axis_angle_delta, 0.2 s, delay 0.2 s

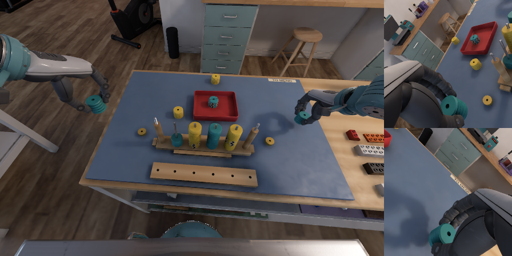R 494 -369 62, 0 0 -100, 100 -8 0, 28, tips 15 25 124, 24 67 125, 6 69 125. L 429 230 200, 0 0 -100, -82 57 0, 28, tips 15 -26 124, 23 -68 125, 6 -69 125. Base. Head 0 56. Camera 171 0 473, 56 0 -83, 0 -100 0

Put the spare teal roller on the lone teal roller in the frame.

right position: -1.9 10.3 6.3; rotation: -0.09 0.35 0.93 0.1; gripper: 1.3; thumb: 0.1 1.8 -0.5; index: -0.1 -1.0 -0.3; middle: 0.0 -0.9 -0.3
left position: 0.0 0.0 0.0; gripper: 1.3; thumb: 0.1 -1.8 -0.5; index: -0.1 0.8 -0.2; middle: 0.0 1.1 -0.4
base: 0.0 0.0 0.0
head: -0.1 0.0
